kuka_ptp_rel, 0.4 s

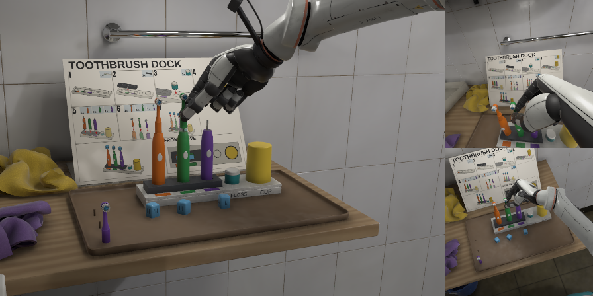R joints 2 -5 109 22 32 10, 677 97 986, 28 60 -75, 90 -44 -2, 0, tips 23 54 176, 23 80 178, 9 64 91, -14 60 81, -31 59 73. Torso joints 288. Camera -197 671 1190, 77 -58 -26, -60 -80 3

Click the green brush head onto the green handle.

PTP_REL {A1 1.25, A2 1.32, A3 -0.36, A4 5.14, A5 1.56, A6 -7.89}
GRIP(0.1)
